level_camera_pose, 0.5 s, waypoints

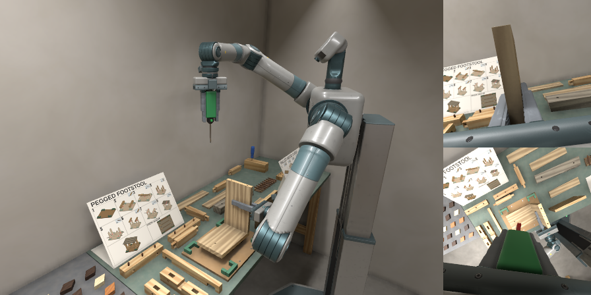R -45 206 1034, 0 100 0, 95 0 31, 42. L 75 627 1095, -80 2 60, 60 6 79, 18. Base. Camera 823, 0 31 95, 100 -1 0
R489552509500600500595500531042 L519657524420502560560506579018 B500500500

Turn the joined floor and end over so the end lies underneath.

R489551509500600500595500531032 L519664524421501561561500579000
